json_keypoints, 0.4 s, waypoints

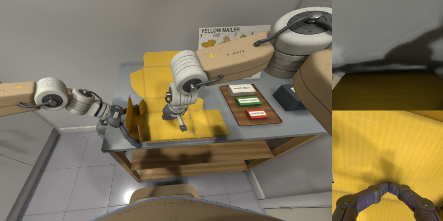R 424 -54 838, 32 6 -94, -20 98 0, 0, tips 0 -5 144, 0 4 145. L 397 80 833, -1 -71 -70, 100 0 -1, 126, tips 0 96 131, 0 -94 134. Base. Head -5 52. Camera 101 -5 1304, 62 -5 -79, -8 -100 0
{"right": {"points": [385.7, -62.0, 951.2, 426.5, -64.2, 837.9, 422.5, -44.6, 837.9], "thumb": [0.0, -5.3, 144.3], "index": [0.0, 4.2, 145.3]}, "left": {"points": [398.2, 165.8, 917.0, 470.2, 80.4, 831.8, 324.1, 80.6, 833.4], "thumb": [0.0, 95.9, 131.0], "index": [0.0, -94.1, 133.8]}, "base": [0.0, 0.0, 0.000], "head": [-0.079, 0.901]}

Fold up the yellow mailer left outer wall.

{"right": {"points": [385.3, -60.9, 945.2, 425.5, -62.6, 831.7, 421.4, -43.0, 831.8], "thumb": [0.0, 19.9, 129.1], "index": [0.0, -32.6, 119.2]}, "left": {"points": [398.0, 163.9, 920.2, 470.0, 78.7, 834.9, 323.9, 78.9, 836.4], "thumb": [0.0, 78.2, 143.5], "index": [0.0, -76.1, 145.2]}, "base": [0.0, 0.1, 0.000]}
